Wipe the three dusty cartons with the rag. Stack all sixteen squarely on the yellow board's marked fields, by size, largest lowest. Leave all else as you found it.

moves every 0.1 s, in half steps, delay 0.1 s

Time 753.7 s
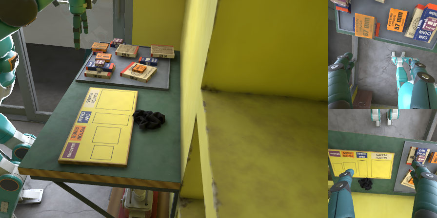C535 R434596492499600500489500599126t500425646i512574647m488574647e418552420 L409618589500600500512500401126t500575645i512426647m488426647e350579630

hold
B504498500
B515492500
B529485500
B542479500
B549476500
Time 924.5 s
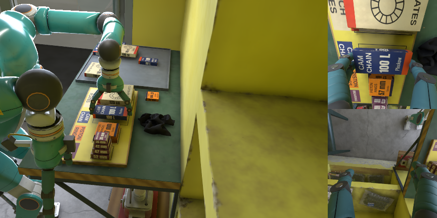C535 R455622350499600500489500599126t500425646i512574647m488574647e384581335 L466649458500600501600500500117t500567647i512433648m488433648e453595531

hold
hold
hold
L499514501
L499526504
L500526503500502500500
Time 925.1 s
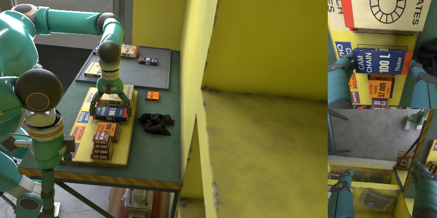C535 R455622349499600500489500599126t500425646i512574647m488574647e384581335 L466653459500600501600500500117t500567647i512433648m488433648e453597531

L500514500
L499506499
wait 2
Lt500491502i500507502m500507502
Lt500499500i500500501m500500501
Lt500501500i500498500m500498500
Lt500502500i500497500m500497500
Lt500503501i500497500m500497500
Lt500503500m500497499
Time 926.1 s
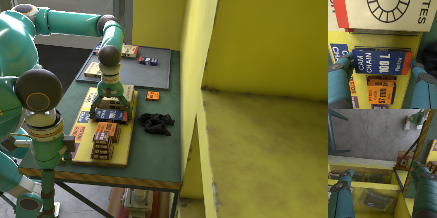C535 R455622349499600500489500599126t500425646i512574647m488574647e384581335 L466655459500600500600500499124t500570646i512430647m488430648e453598532

Lm500499500
Lt500502500
L500498500t500503499i500499499m500499499
Li500498499m500498499
L500492500t500502499
L500484500t500501499i500498499
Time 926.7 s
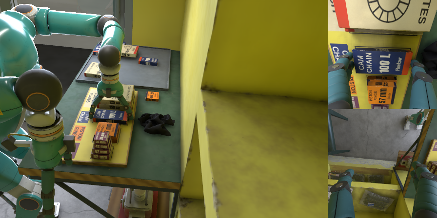C535 R455622349499600500489500599126t500425646i512574647m488574647e384581335 L466654459500600501600500499126t500575646i512427647m488427647e453598532

L500466503t500501499
L499448507e497464509
L491442530m500499500
L481448564
L473464593499502501500
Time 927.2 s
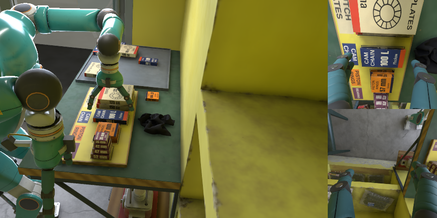C535 R455622349500600500489500599126t500425646i512574647m488574647e384580335 L464643463501600500600499499126t500576645i512425646m488425646e452590539

L471478604
L468490607501504501500
L468496604
L468498604500502503500
L468500607500502503500
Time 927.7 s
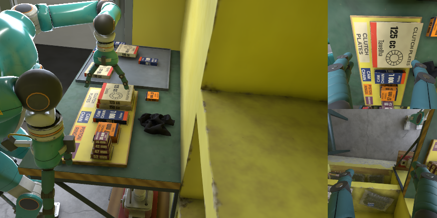C535 R455622349499600500489500599126t500425646i512574647m488574647e384580335 L456638491501600500600499497126t500576645i512425646m488425646e443590567

L468502607501502501500
L469504606501504501500
L469508606
L469514606500502500500e405490586
L469516603500502500500e396482581
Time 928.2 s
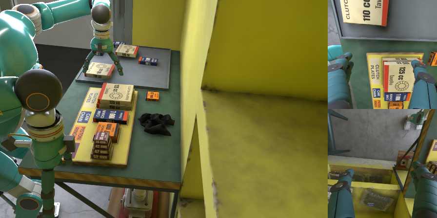C535 R455622349499600500489500599126t500425646i512574647m488574647e384581335 L447640520500600500600500494126t500576645i512425646m488425646e422589593

L469518603
L472520597501502501500
L476520584
L481516564500502500500
L487514543500502500500
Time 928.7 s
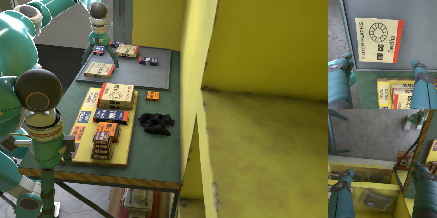C535 R455622350500600500489500599126t500425646i512574647m488574647e384581335 L440645545500600500600500493126t500576645i512425646m488425646e395584606

L494510524
hold
hold
hold
hold
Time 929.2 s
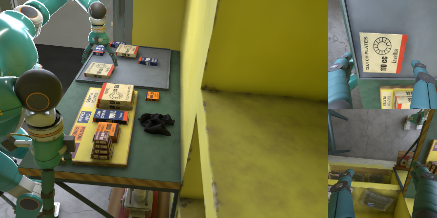C535 R455622349499600500489500599126t500425646i512574647m488574647e384581335 L439646550500600500600500492126t500576645i512425646m488425646e391583607

hold
L501512501t500499500i500501500m500501500
L503524503
L503534503
L501538501
L500532500
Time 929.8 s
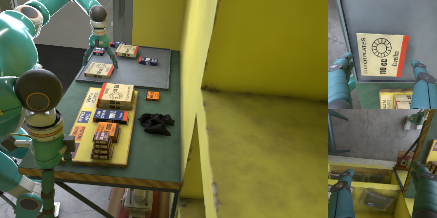C535 R455622350499600500489500599126t500425646i512574647m488574647e384581335 L439652550500600500600500492126t500575645i512426646m488426647e392585607

L500522500
L500510500
hold
hold
Lt500495500i500505500m500504500
Lt500487500i500513500m500512500
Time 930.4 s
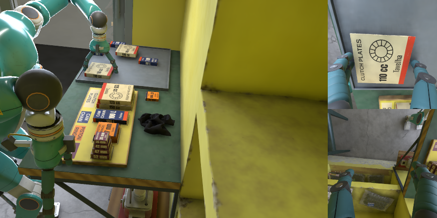C535 R455622350499600500489500599126t500425646i512574647m488574647e384581335 L439656550500600500600500492126t500575645i512426646m488426646e393586608

Lt500487500i500513500m500512500
Lt500494501i500501500m500501500
Lt500497503i500502502m500500502
Lt500490504i500508503m500506503
Lt500484504i500515504m500514504
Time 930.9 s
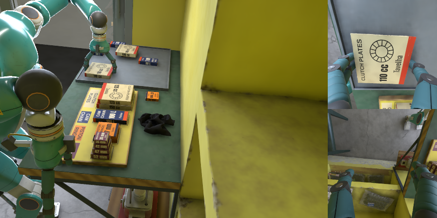C535 R455622349499600500489500599126t500425646i512574647m488574647e384581335 L439656550500600500600500492116t500566646i512433647m488433647e393586608

Lt500484503m500513503
Lt500482502i500516502m500514502
L500500500
hold
Lm500512502
L500496500
L501486499
L503472494
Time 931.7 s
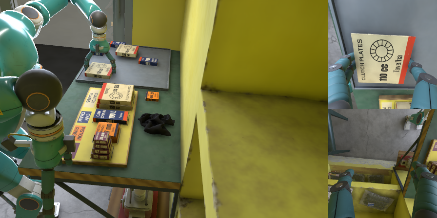C535 R455622350499600500489500599126t500425646i512574647m488574647e384581335 L439655550500600500600500492112t500565647i512436647m488436648e393586608

L512462476
L523454453
L533452430500498500500e585508468
L540452414500496500500e606510454
L542456405501496501500e613514441
